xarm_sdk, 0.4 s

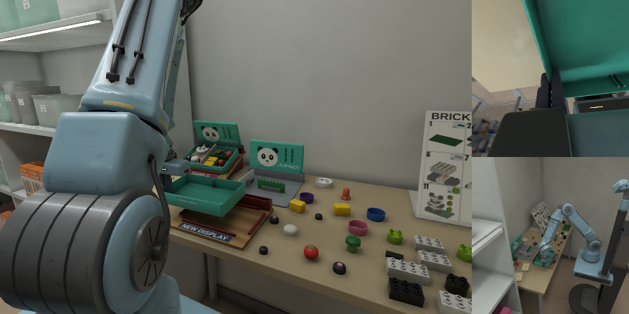R 424 265 76, 4 -2 -100, 2 -100 2, 2. Base. Camera -58 -221 367, 84 46 -30, 47 -88 -3
arm.set_servo_cartesian([424.1, 265.2, 75.8, 178.9, -2.5, 1.1])
arm.set_gripper_position(26)
base.move(0.0, 0.0, 0.0)

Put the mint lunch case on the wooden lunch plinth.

arm.set_servo_cartesian([430.4, 212.7, 57.9, 177.9, -3.3, 0.9])
arm.set_gripper_position(0)
